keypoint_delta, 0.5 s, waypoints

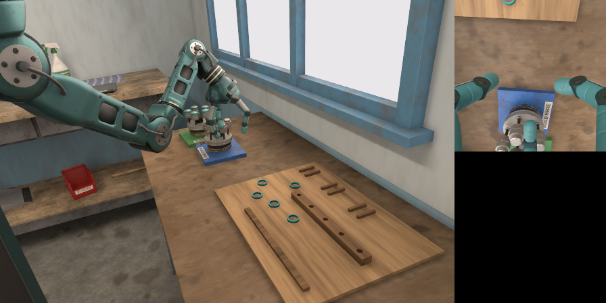R -40 358 909, 0 100 0, -99 0 13, 74, tips 0 -53 152, 36 21 149, -36 21 148. Base. Camera 498, -4 43 90, 99 10 0

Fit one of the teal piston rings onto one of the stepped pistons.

R537519428469499497531499503t500522485i488493487m510494488 B500500500
